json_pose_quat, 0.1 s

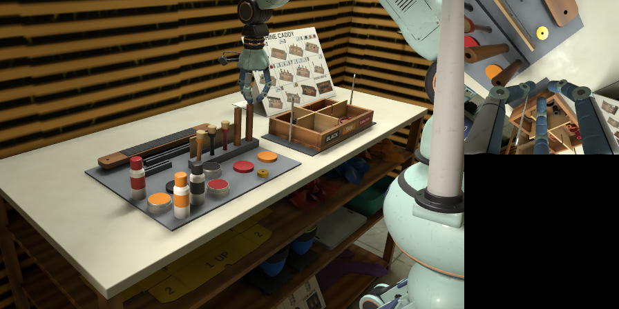R 543 -2 141, -1 -1 -100, 42 -91 0, 24, tips 0 -20 147, 17 10 147, -17 10 146. Base. Camera -285 911 527, 64 -64 -43, -70 -71 2
{"arm": {"position": [0.543, -0.002, 0.141], "rotation": [0.002, 0.976, 0.216, -0.005], "gripper": 0.024, "thumb": [0.000, -0.020, 0.147], "index": [0.017, 0.010, 0.147], "middle": [-0.017, 0.010, 0.146]}, "base": [0.000, 0.000, 0.000]}

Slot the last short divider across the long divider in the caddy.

{"arm": {"position": [0.550, 0.047, 0.135], "rotation": [-0.001, 0.970, 0.241, -0.002]}}
